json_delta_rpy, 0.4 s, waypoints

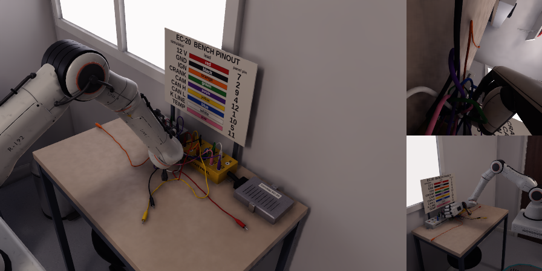R 806 203 71, 92 27 -28, -28 96 2, 0, tips 24 54 154, 26 79 157, 9 63 93, -14 59 82, -31 58 75. Base. Camera 57 -570 778, 65 51 -57, 65 -76 6

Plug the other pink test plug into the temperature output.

{"arm": {"position": {"x": 3.2, "y": 1.9, "z": 9.4}, "rotation": {"roll": -2.7, "pitch": 7.8, "yaw": 0.3}, "grip": 0.03, "thumb": {"thumb_x": 0.8, "thumb_y": -5.9, "thumb_z": 0.7}, "index": {"index_x": -1.1, "index_y": 6.1, "index_z": -0.6}, "middle": {"middle_x": -0.6, "middle_y": -1.0, "middle_z": 8.5}, "ring": {"ring_x": 0.1, "ring_y": -0.9, "ring_z": 8.5}, "little": {"little_x": 0.3, "little_y": -1.4, "little_z": 7.0}}, "base": {"forward": 0.1, "left": -0.5, "turn_left": 0.0}}
